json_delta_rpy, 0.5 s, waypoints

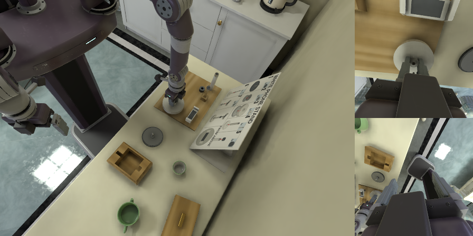R 300 -213 1094, 1 0 -100, -71 -70 -1, 94. L 398 264 847, 0 0 -100, 14 -99 0, 23. Base. Camera 715 -154 1694, -25 38 -89, 72 69 9

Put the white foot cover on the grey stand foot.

{"right": {"position": {"x": -0.6, "y": -0.1, "z": 0.3}}, "left": {"position": {"x": 22.3, "y": -62.3, "z": 73.3}, "rotation": {"roll": 0.0, "pitch": 0.1, "yaw": 0.0}, "grip": 0.00}}
